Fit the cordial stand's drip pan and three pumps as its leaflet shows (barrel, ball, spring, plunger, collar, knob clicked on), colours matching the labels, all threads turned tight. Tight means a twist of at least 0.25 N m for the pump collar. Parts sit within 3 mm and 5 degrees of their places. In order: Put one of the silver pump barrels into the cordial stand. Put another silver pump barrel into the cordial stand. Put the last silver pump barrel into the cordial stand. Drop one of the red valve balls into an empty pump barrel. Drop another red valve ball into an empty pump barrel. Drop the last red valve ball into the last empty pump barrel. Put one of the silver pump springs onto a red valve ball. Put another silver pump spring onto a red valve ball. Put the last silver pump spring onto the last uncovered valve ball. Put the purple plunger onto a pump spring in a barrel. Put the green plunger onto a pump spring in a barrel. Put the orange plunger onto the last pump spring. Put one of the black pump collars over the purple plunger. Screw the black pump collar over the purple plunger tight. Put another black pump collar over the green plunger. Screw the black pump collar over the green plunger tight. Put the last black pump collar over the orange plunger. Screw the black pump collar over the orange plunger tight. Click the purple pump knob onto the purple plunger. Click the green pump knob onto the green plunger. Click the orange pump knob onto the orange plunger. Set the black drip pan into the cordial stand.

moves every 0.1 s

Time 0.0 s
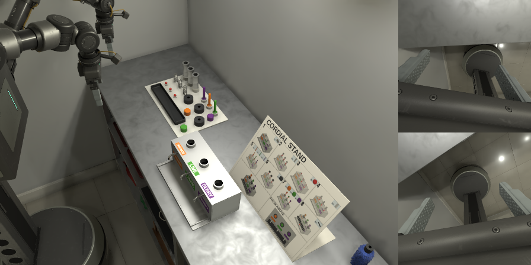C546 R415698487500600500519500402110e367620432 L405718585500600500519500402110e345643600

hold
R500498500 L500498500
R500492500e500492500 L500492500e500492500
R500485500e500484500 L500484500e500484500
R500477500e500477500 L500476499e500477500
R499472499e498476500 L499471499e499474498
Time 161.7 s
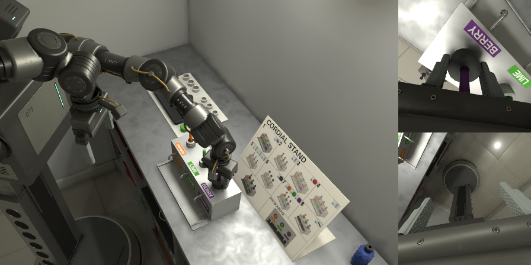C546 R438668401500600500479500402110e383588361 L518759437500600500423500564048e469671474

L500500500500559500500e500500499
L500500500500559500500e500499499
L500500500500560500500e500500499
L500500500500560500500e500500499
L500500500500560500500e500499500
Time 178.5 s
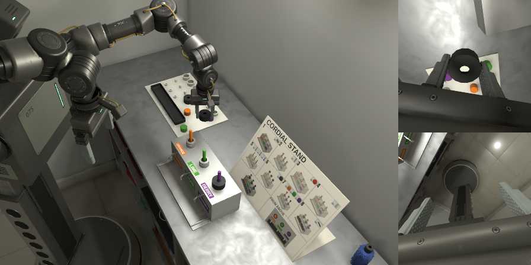C546 R438668401500600500478500402110e383588361 L507753515500600500400500497048e468663558

L505482457500477500500
L504482458500477500500
L505483457500478500500e510486465
L505484457500478500500e509485463
L505484457500478500500e508487462
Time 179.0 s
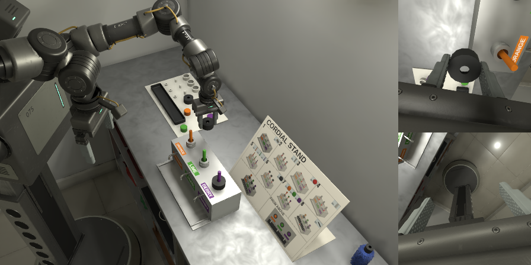C546 R438668402500600500478500402110e383588361 L509745494500600500408500461048e473656541

L504485457500477500500e507490461
L505485456500478500500e505488460
L505486457500478500500e504491460
L505487458500478500500e503495460
L504490460499479500500e501493460
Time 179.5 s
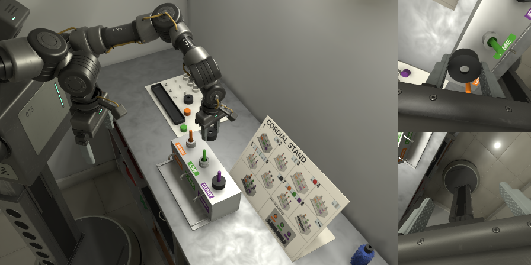C546 R438668401500600500479500402110e383588361 L511739474500600500428500430048e476652523

L504494467500483499500e499493467
L503497476500487499500
L501499487
hold
hold
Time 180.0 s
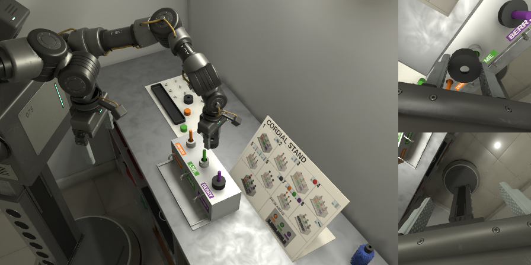C546 R438668401500600500479500402110e383588361 L512738466500600500440500420048e475650512

hold
hold
L493502495
L486504491
L482505489
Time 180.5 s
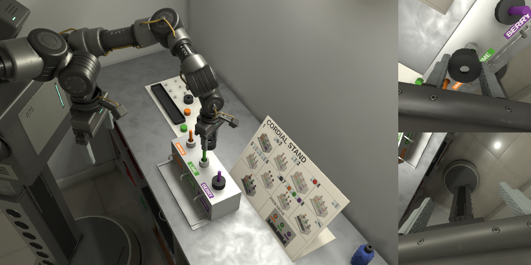C546 R438668401500600500479500402110e383588361 L509739464501600500439501420048e476651512

L483505491
L489507494500499501500
L495510497
L499514499
L500518500
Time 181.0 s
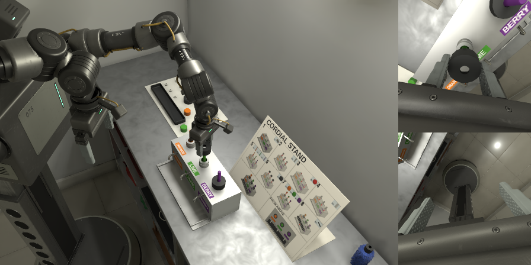C546 R438668401500600500479500402110e383588361 L505743461500600500440500420048e476653512

L500524500
L500528500
L500525500
L499519500
L499513500
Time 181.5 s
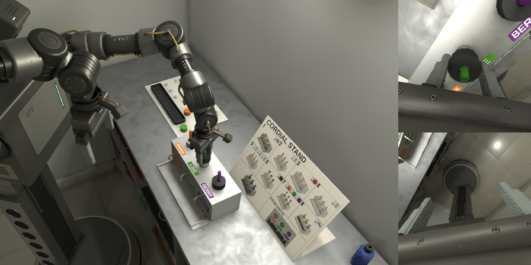C546 R438668401500600500479500402110e383588361 L505754462500600500440500420048e478661511

L499511500
L500510500
L500510500
hold
L500502500
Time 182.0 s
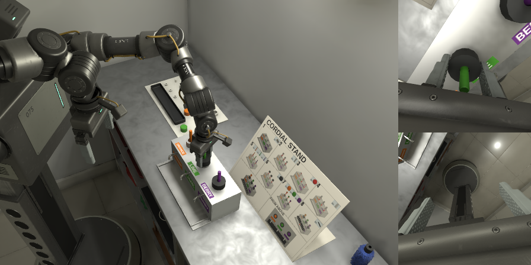C546 R438668401500600500478500402110e383588361 L505758461500600500440500420048e478664510

hold
hold
L500502500500522500500e499493498
L500502500500544500500
L500502500500558500500
L500502500500560500500e497485494
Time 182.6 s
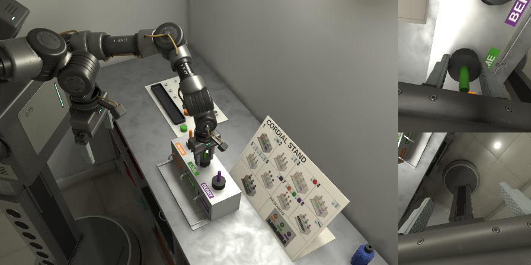C546 R438668402500600500479500402110e383588361 L505758461500600500412500453048e478661509

L500502500500561500500e498490496
L500501500500561500500
L500501500500561500500e500500500
L500501500500560500500
L500501500500560500500e500501501
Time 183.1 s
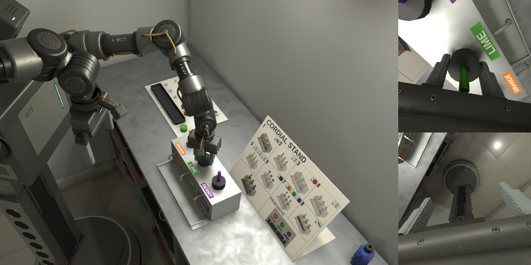C546 R438668401500600500479500402110e383588361 L505758461500600500412500548048e477658508

L500501500500560500500e501503501
L500501500500560500500
L500501500500560500500e500500501
L500501500500560500500e500501500
L500501500500560500500e500501501
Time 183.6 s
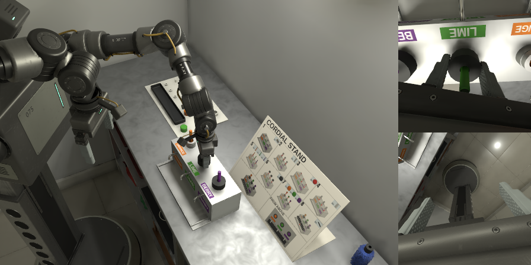C546 R438668401500600500479500402110e383588361 L505758461500600500491500600048e477658508

L500501500500560500500e500500501
L500501500500560500500e500500500
L500501500500560500500e500501501
L500501500500560500500e500501501
L500500500500560500500e500500501
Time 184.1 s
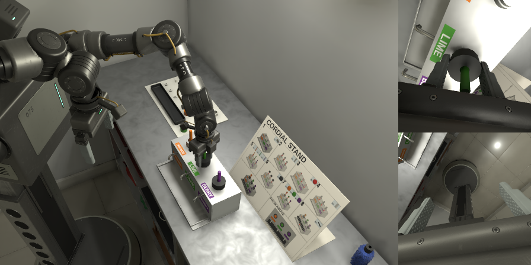C546 R438668401500600500479500402110e383588361 L505758461500600500578500563048e477658508

L500500500500560500500e500500501
L500500500500560500500e500499500
L500500500500560500500e500501501
L500500500500560500500
L500500500500556500500e500500501
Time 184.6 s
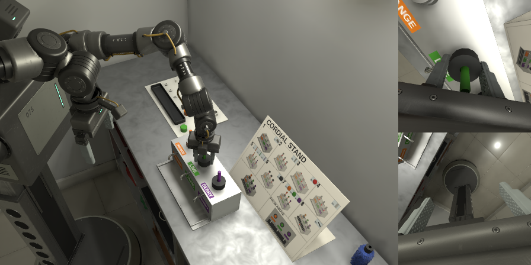C546 R438668401500600500479500402110e383588361 L505758461500600500595500470048e477658508

L500500500500538500500
L500500500500517500500
hold
hold
L500500500500500500510
hold
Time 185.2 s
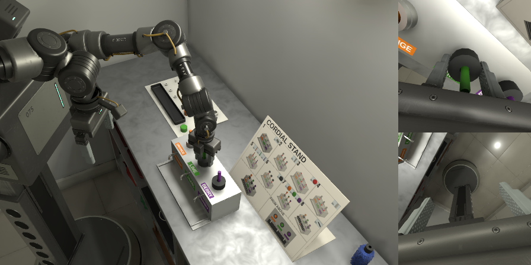C546 R438668401500600500479500402110e383588361 L505758461500600500580500440048e477658507

hold
hold
hold
hold
L499500500500478500500
L499500500500456500500
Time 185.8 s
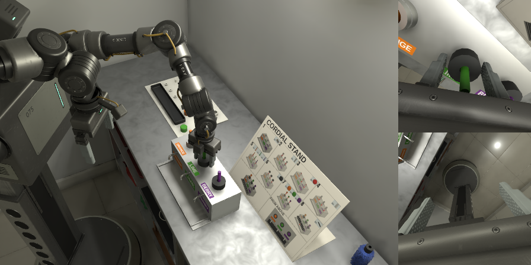C546 R438668401500600500479500402110e383588361 L505758461500600500584500446058e477658508

L500500501500442500500
L501500501500441500500
L500500501500440500500
L500500500500441500500
L500500500500441500500
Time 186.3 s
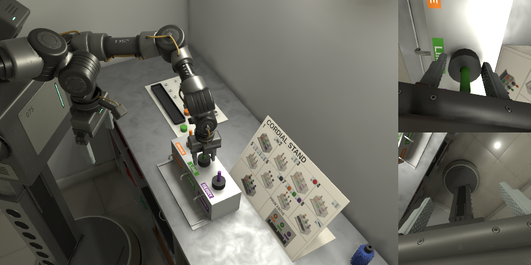C546 R438668402500600500479500402110e383588361 L505759462500600500592500538058e478665511

L500500500500440500500e501507502
L500500500500440500500e500502499
L500499500500440500500e500498499
Re499502501 L499500500500440500500e500498499
L500499500500440500500e500499500
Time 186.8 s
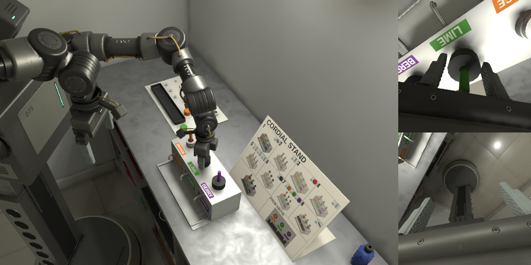C546 R438668401500600500478500402110e383588361 L505758462500600500520500598058e478666512

L499501500500440500500e500501499
Re499501501 L500499500500440500500e500500499
L500500500500441500500e500500500
L500500500500440500500e500502500
L500499500500440500500e500500500
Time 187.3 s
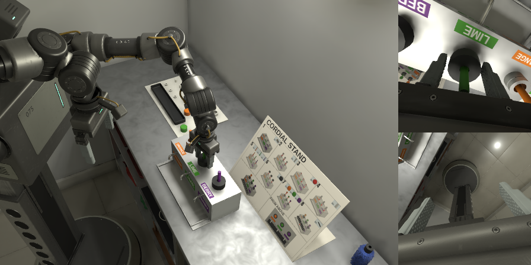C546 R438668401500600500478500402110e383588361 L505758461500600500429500571058e478667512

L500501500500440500500e500501500
L500500500500441500500e499496497
L500499499500441500500
L499499500500440500500e500499500
L500500500500439500500e501503501
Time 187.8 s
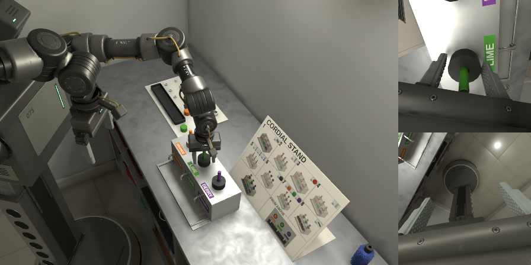C546 R438668401500600500479500402110e382589361 L505758461500600500402500481058e478667511

L500500501500440500500e500498499
L500501500500444501500
L500500500500462500500e500501501
hold
hold
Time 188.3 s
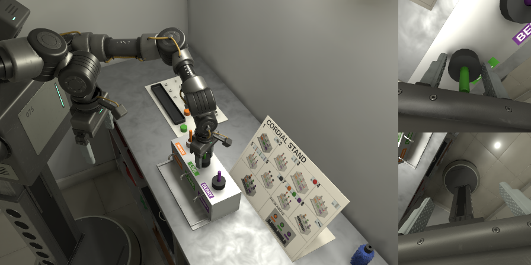C546 R438668401500600500478500402110e383588361 L505758461500600500440500420058e478667511

L499500500500500500477
hold
hold
hold
hold
hold
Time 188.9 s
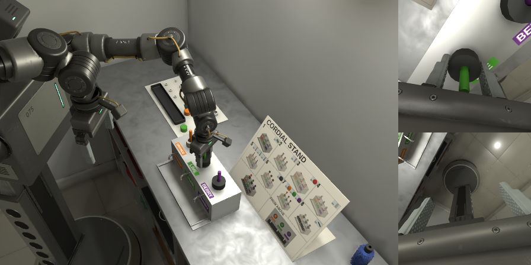C546 R438668402500600500479500402110e383588361 L505758461500600500440500420048e478667511

L500500500500522500500
L500500500500544500500
L500500500500558500500e498485495
L500500500500559500500
L500500500500560500500
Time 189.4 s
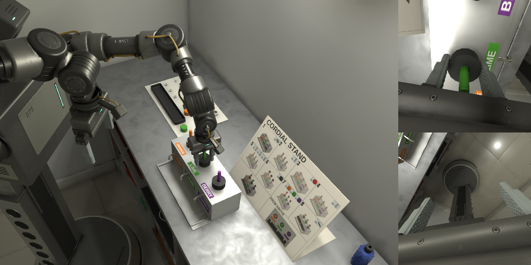C546 R438668402500600500479500402110e383588361 L505759461500600500404500472048e478663510

L500500500500560500500
L500500500500560500500
L500500500500559500500
L500500500500560500500e499495496
L500500500501560500500e500500498
